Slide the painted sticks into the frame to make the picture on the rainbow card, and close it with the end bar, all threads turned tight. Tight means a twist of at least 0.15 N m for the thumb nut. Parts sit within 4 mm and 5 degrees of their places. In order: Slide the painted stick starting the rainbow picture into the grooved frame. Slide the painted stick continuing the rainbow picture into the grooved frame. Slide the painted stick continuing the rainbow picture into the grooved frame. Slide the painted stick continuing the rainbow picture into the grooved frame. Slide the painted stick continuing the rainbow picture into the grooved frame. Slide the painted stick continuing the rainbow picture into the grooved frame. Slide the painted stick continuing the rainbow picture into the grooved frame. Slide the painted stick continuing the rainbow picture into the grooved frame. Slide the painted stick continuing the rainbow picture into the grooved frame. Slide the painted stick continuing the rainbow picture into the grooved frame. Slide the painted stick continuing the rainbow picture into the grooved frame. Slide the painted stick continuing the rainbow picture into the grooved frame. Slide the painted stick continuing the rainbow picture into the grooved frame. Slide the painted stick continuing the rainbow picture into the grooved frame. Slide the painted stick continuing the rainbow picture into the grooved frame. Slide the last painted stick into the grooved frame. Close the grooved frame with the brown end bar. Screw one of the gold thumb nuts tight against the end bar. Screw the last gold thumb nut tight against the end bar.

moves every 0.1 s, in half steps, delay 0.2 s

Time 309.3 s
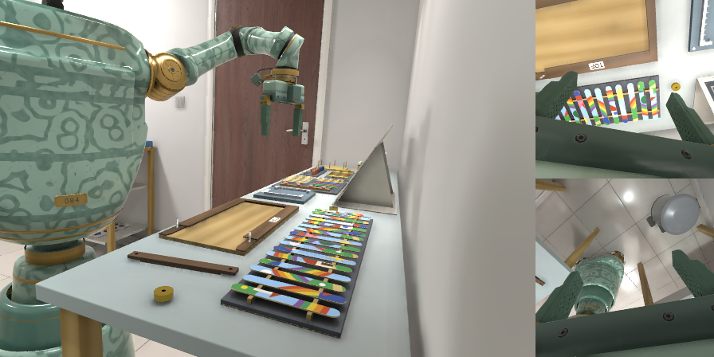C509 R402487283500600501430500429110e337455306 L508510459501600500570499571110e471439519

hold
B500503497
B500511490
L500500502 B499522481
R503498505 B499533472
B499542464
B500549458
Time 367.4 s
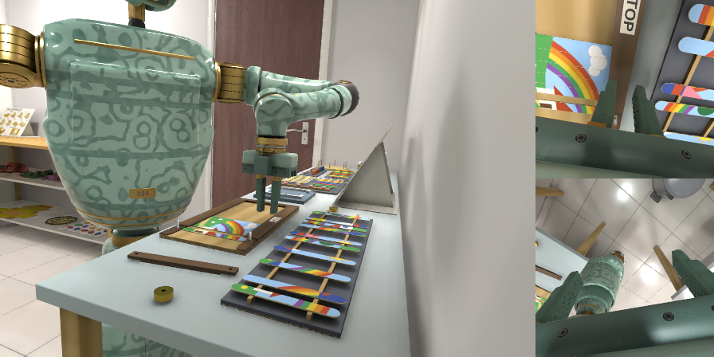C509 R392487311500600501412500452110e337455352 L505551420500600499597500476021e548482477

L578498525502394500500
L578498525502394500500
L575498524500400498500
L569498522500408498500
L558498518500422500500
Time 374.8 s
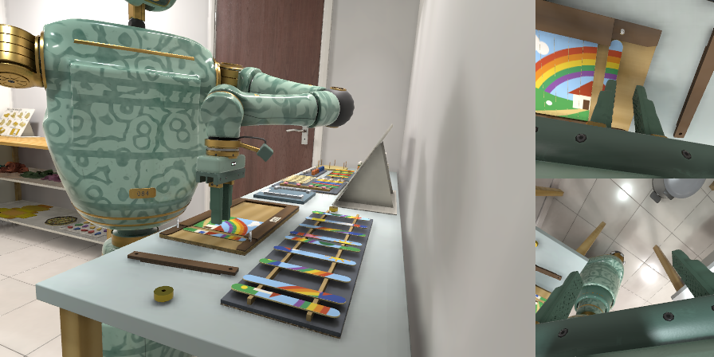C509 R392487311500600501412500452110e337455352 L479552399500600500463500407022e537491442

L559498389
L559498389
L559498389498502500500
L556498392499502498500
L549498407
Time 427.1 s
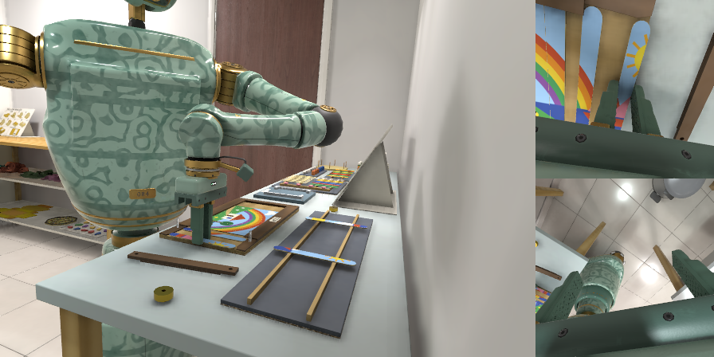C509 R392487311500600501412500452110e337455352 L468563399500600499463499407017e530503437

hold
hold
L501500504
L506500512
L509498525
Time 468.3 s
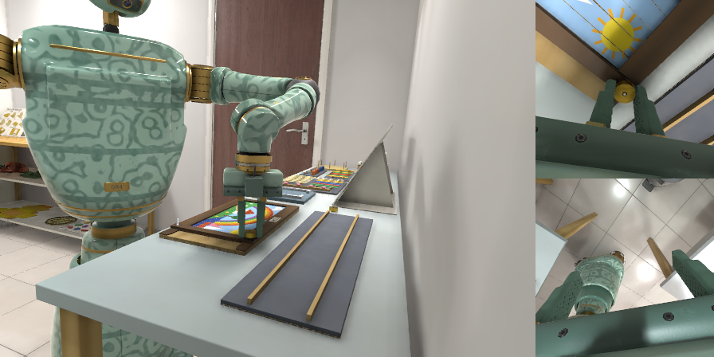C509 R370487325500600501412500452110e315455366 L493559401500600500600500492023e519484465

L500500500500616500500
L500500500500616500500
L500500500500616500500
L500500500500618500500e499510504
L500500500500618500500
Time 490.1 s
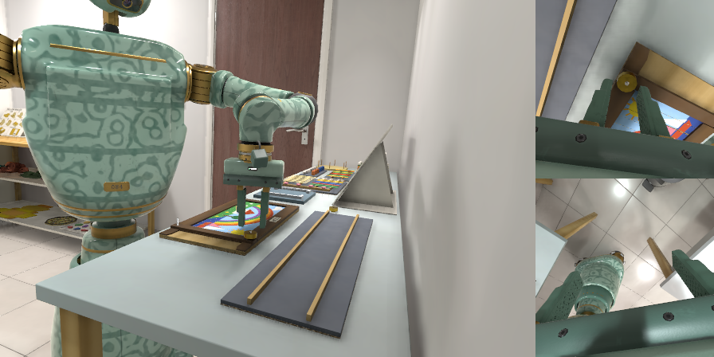C509 R370487325500600501412500452110e315455366 L495551404501600500400501499031e521490471

L565492591500388502500
L566502594501388502500
L568502594502390500500
L568502594502390500500
L568502594502390500500
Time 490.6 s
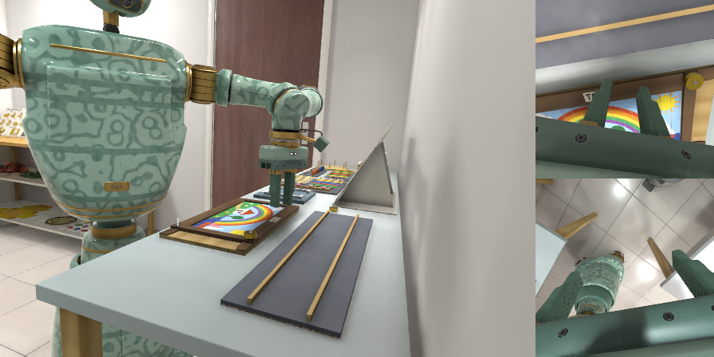C509 R370487325500600501412500452110e315455366 L512548427500600499445499416031e525484498

L566504594502390500500
L566504594502390500500
L568502594502390500500
L569500592502388500500
L569502592502390500500
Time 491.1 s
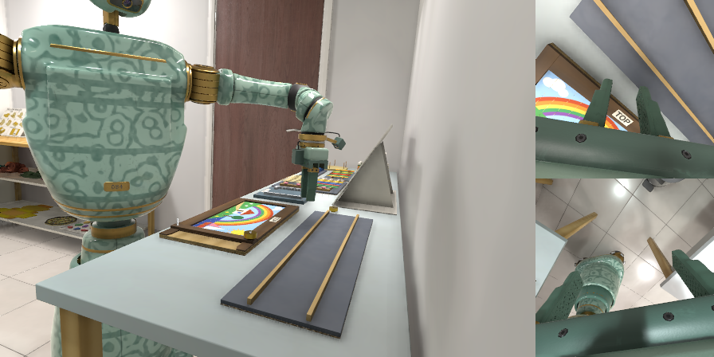C509 R370487325500600501412500452110e315455366 L528549449500600500532500405031e522480518

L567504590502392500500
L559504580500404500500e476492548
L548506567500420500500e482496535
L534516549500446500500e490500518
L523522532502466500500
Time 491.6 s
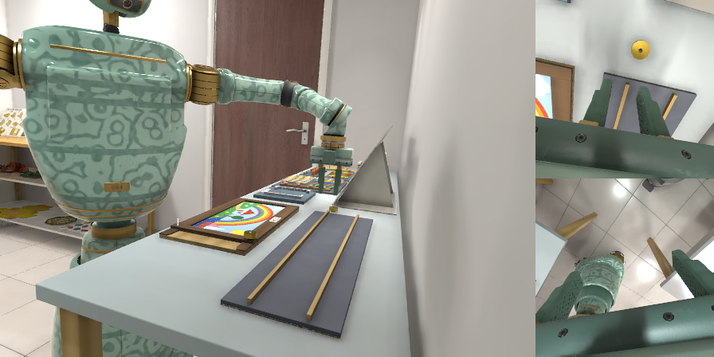C509 R370487325500600501412500452110e315455366 L546550473499600499597500476031e514476536

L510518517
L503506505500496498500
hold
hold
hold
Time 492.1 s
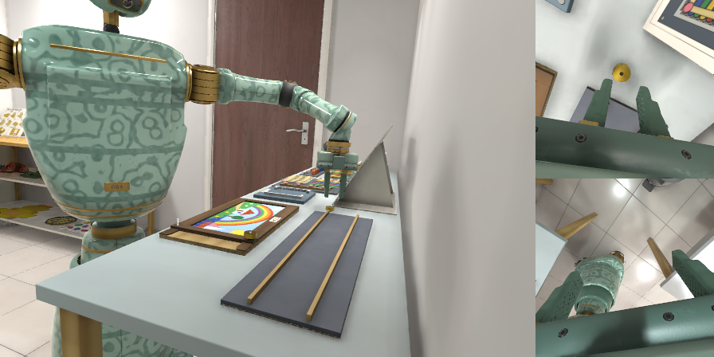C509 R370487325500600501412500452110e315455366 L550553478500600500600500492031e514476537

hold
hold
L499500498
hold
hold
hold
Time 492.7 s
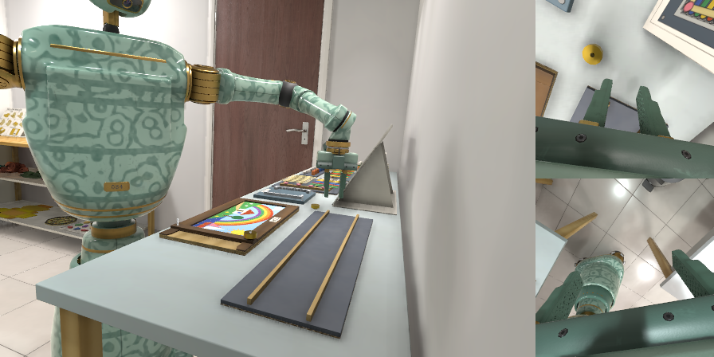C509 R370487325500600501412500452110e315455366 L549553477500600500600500492031e514476537

L483504510500494500500
L467510519500486500500
L455518526500480500500
L450522529500478500500
L460526523500480502500
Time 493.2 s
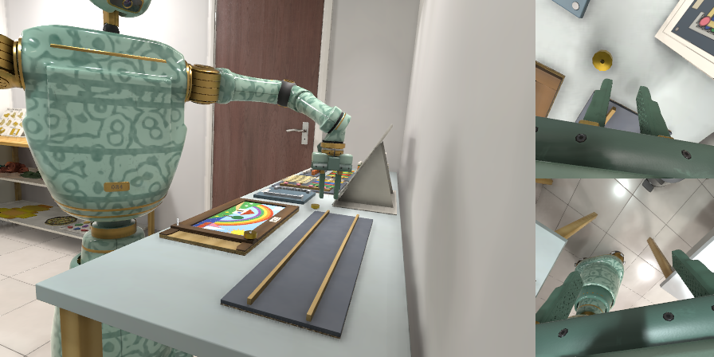C509 R370487325500600501412500452110e315455366 L544556481500600500600500500031e511475540

L474528514500486502500
L488528507
L498526501
L500516500
hold
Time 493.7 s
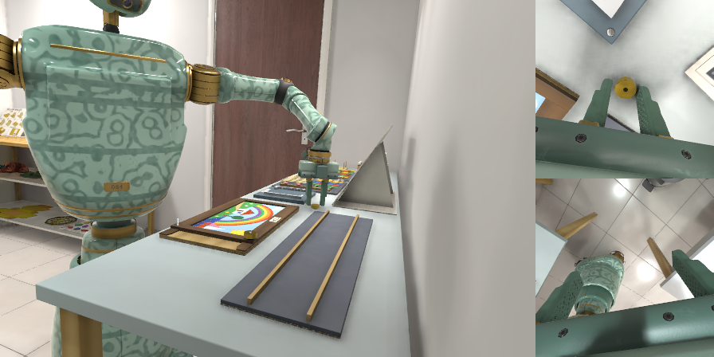C509 R370487325500600501412500452110e315455366 L538562484500600500599500510031e510474542

hold
hold
L500498500500500500485
hold
hold
hold
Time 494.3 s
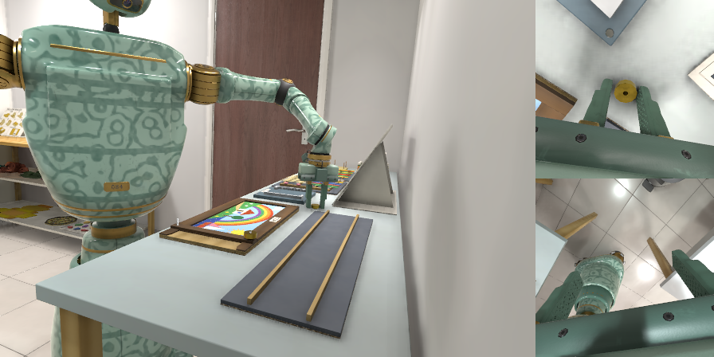C509 R370487325500600501412500452110e315455366 L538564484500600500599500510025e510474541

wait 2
L500484500500498500500
L498454500500496500500e489500514
L479436485500488500500
L449434461500476500500
L422452439502466500500
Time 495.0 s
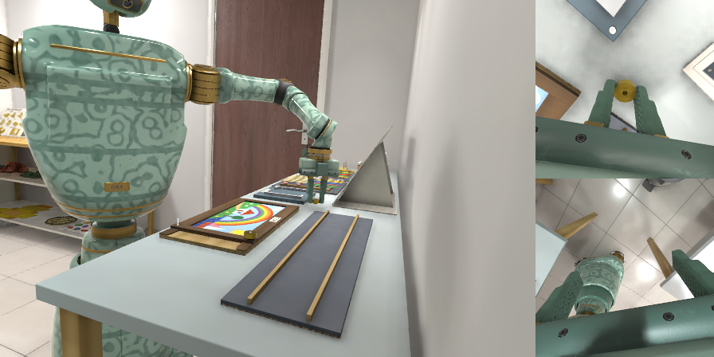C509 R370487325500600501412500452110e315455366 L538558484500600500599500513025e509474543

L403476422502464500500
L394494416502462500500
L391498413500462502500
L393498413500462502500
L393498413500462502500
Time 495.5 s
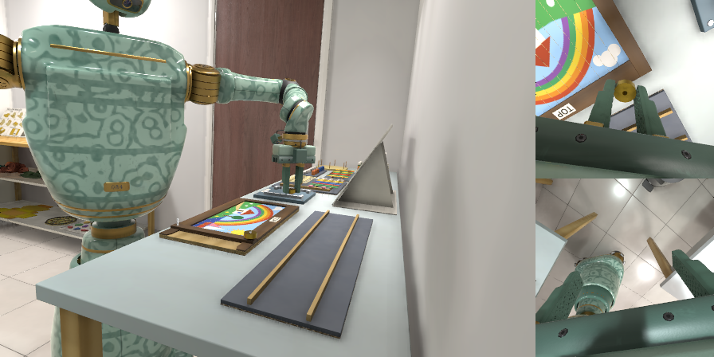C509 R370487325500600501412500452110e315455366 L515550465501600501591499542025e514474537

L393498413500460502500e540538374
L393498413500460500500e531534357
L395496414500462500500e518524346
L394496416500462500500e502522342
L396498416500462500500e486516343
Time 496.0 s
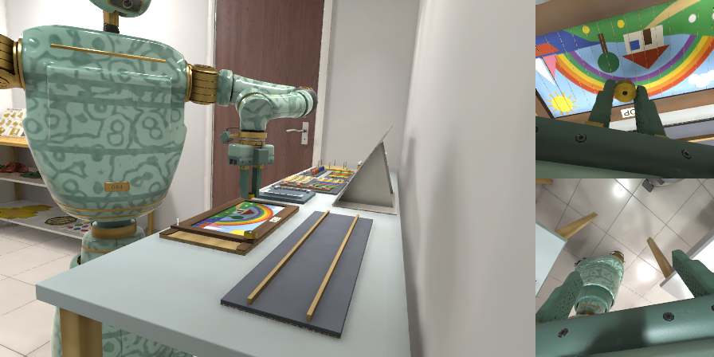C509 R370487325500600501412500452110e315455366 L487549442500600501571499570025e525484506

L398498417498462501500
L409498425498466501500
L427502442500472502500
L448508459500480502500
L466514471498488501500
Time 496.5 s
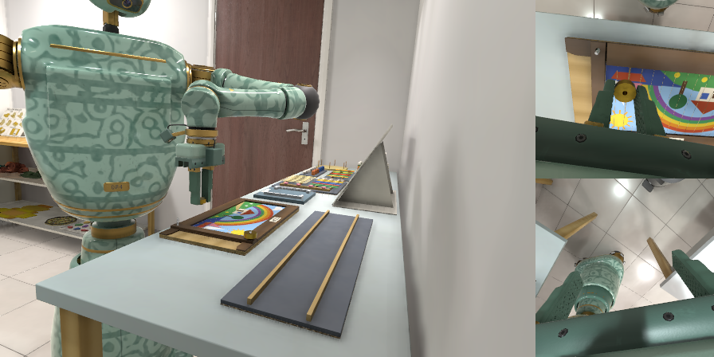C509 R370487325500600501412500452110e315455366 L461549421501600501546499589025e520487467

L481514485498494500500
L493508494
hold
hold
hold
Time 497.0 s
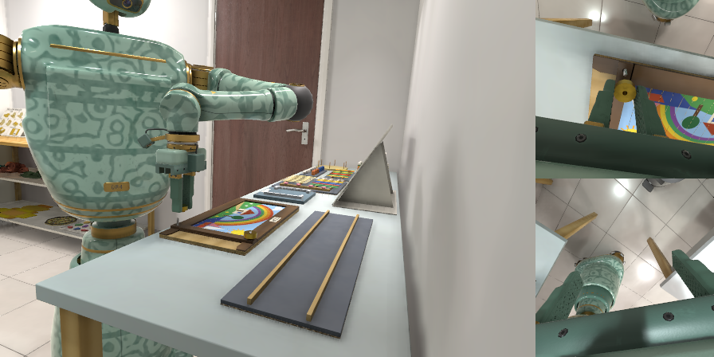C509 R370487325500600501412500452110e315455366 L455552415500600500539500592025e514489456

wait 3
L500500502
hold
L500498502
hold
L500500502
L491508504
L485516505
L487516503
L494514501
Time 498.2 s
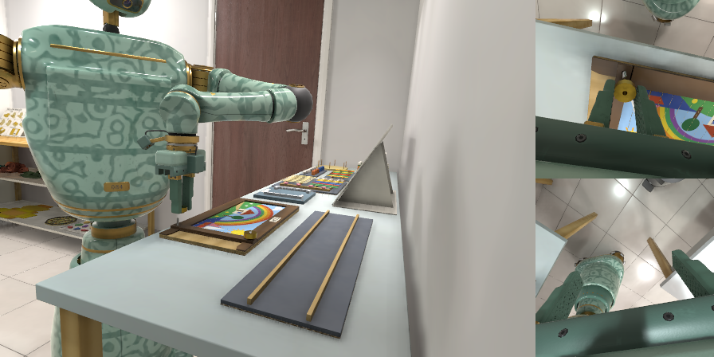C509 R370487325500600501412500452110e315455366 L453554416500600500539500592025e513490455

L498514501
L500516502
L500516500
L500514502
L500508502
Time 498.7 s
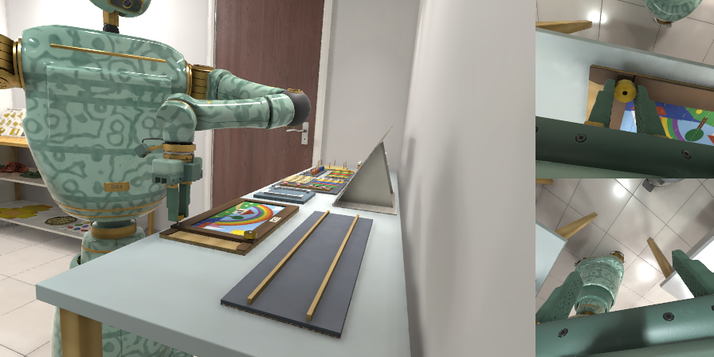C509 R370487325500600501412500452110e315455366 L452558416500600500539500592025e513493455

hold
hold
L500500500500546500500
L500500500500594500500e499518506
L500500500500616500500
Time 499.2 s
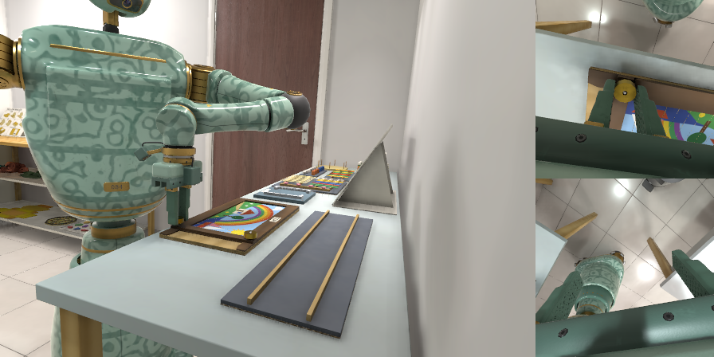C509 R370487325500600501412500452110e315455366 L452559416500600500549500587025e513494455

L500500500500616500500
L500500500500618500500
L500500502500618500500
L498500501500618500500e496522507
L498500501500618500500
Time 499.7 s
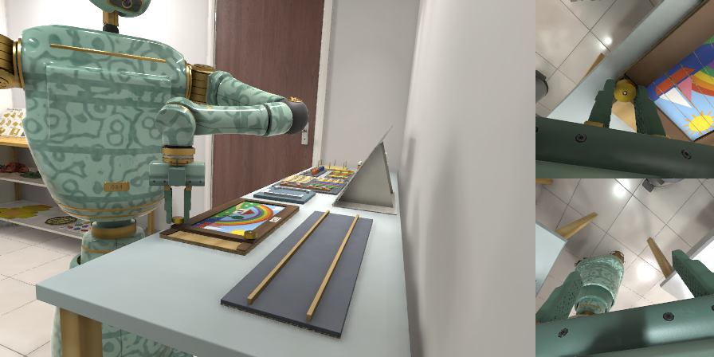C509 R370487325500600501412500452110e315455366 L452559416500600500600500500025e512498456

L500500502500618500500
L500500502500618500500
L500500502500618500500e496520507
L500500502500618500500
L500500502500618500500
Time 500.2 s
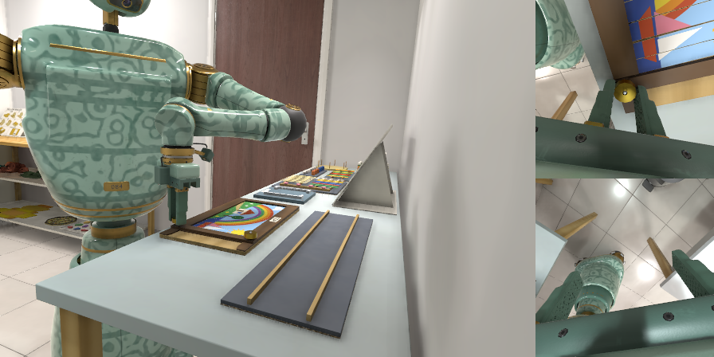C509 R370487325500600501412500452110e315455366 L452559416501600500548500413025e511503458

L500500502500618500500
L500500502500618500500e494522507
L500500502500618500500
L500500502500618500500
L500500502500618500500
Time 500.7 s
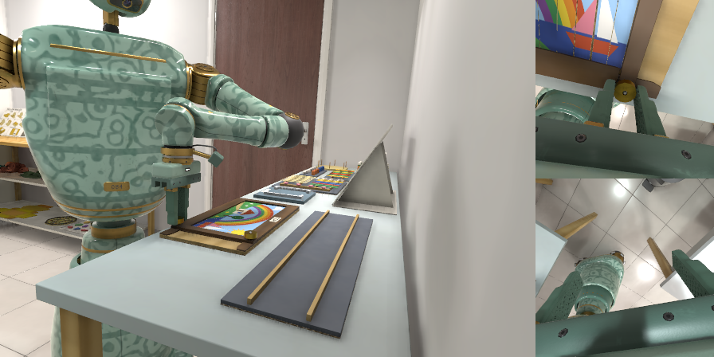C509 R370487325500600501412500452110e315455366 L452559417500600500447500415025e510508460

L500500502500618500500e492524508
L500500502500618500500
L500500502500618500500
L500500500500618500500e490522508
L500500500500618500500
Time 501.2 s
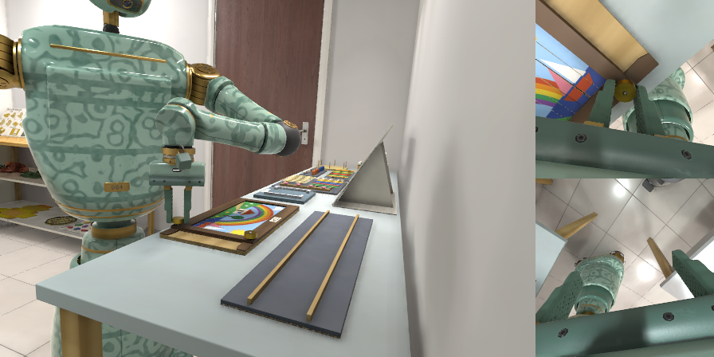C509 R370487325500600501412500452110e315455366 L452559417500600500400500495025e509512461

L500500500500616500500
L500500500500616500500e488524507
L500498500500618500500
L500498500500618500500
L500498500500610500500e486524509
